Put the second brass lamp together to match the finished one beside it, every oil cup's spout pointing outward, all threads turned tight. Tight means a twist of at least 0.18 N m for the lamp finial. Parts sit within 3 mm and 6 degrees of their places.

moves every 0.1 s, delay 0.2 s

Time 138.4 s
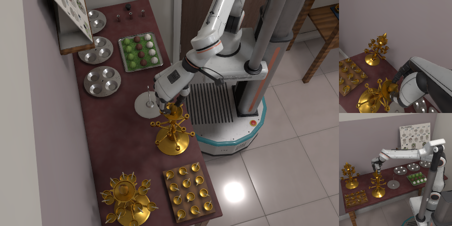C562 R501763398500600500412500453013t517540676i524586678m510563599r486559587l469557579e564692516

Rt501496500i500505500
Rt495498500i505503500
Rt487502500i512498500
Rt483507500i517493500
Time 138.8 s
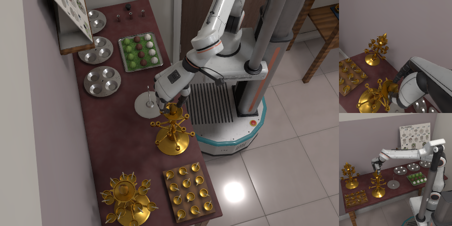C562 R501763398500600500412500453018t521537676i522590678m510563599r486559587l469557579e564692516

Rt485510500i515491500
Rt493510499i507491499
Rt501510499i498491498
Rt507509499i494490498
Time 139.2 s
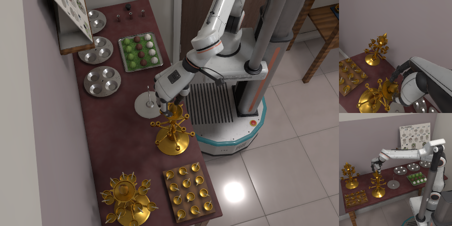C562 R501763398500600500412500453008t502544677i542583678m510563599r486559587l469557579e564692516

Rt508505500
Rt508504500i496495499
Rt509503500i495496498
Rt510503499i494497497
